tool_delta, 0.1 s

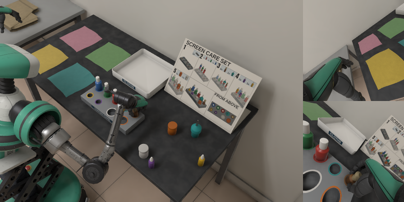R -71 1064 871, -6 100 0, 57 3 82, 25, tips 15 25 124, 24 65 126, 6 65 125, -10 43 56, -22 42 51. L -761 909 1347, 0 100 0, -56 0 -83, 96, tips 15 12 123, 21 -106 124, 4 -106 125, -13 -107 122, -28 -104 102. Base. Camera 1124, 1 75 66, 100 -1 0

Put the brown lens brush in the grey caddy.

R500500500500500500512t500493500i500509500m500508500r500499501l500499501 L500500500
